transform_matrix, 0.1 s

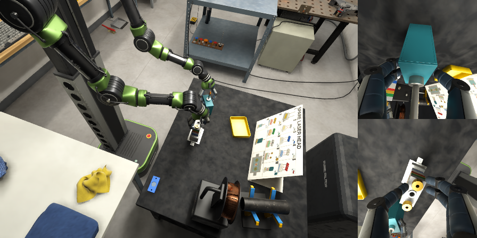R 601 -38 165, -3 -2 -100, -88 -47 3, 34, tips 0 -26 145, 12 25 146, -12 25 147. L 607 219 91, 24 -45 -86, 87 49 -1, 43, tips 0 29 145, 12 -31 147, -12 -31 147. Base. Camera 660 -607 1054, -16 54 -83, 94 33 4
right matrix: 0.475 -0.880 -0.026 0.601 -0.880 -0.475 -0.017 -0.038 0.002 0.031 -1.000 0.165; gripper: 0.034; thumb: 0.000 -0.026 0.145; index: 0.012 0.025 0.146; middle: -0.012 0.025 0.147
left matrix: -0.424 0.874 0.238 0.607 0.749 0.486 -0.450 0.219 -0.509 -0.013 -0.861 0.091; gripper: 0.043; thumb: 0.000 0.029 0.145; index: 0.012 -0.031 0.147; middle: -0.012 -0.031 0.147
base: 0.000 0.000 0.000

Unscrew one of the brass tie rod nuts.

right gripper: 0.026; thumb: 0.000 -0.022 0.145; index: 0.012 0.021 0.146; middle: -0.012 0.020 0.147
left matrix: -0.424 0.874 0.237 0.607 0.749 0.486 -0.450 0.219 -0.508 -0.013 -0.861 0.090; gripper: 0.028; thumb: 0.000 0.018 0.142; index: 0.012 -0.020 0.144; middle: -0.012 -0.020 0.144
